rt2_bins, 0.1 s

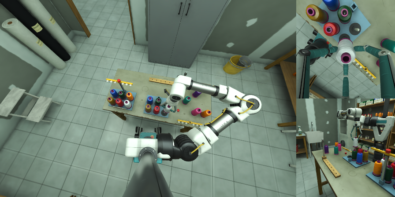R 318 -161 219, 0 -1 -100, 11 -99 1, 47, tips 0 -30 199, 27 16 199, -25 15 199. Base. Camera 75 -5 1033, 36 2 -93, 3 -100 0

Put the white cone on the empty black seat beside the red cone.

0 128 128 128 128 128 128 208 128 128 128 128 128 128 128 128 128 128 128 128
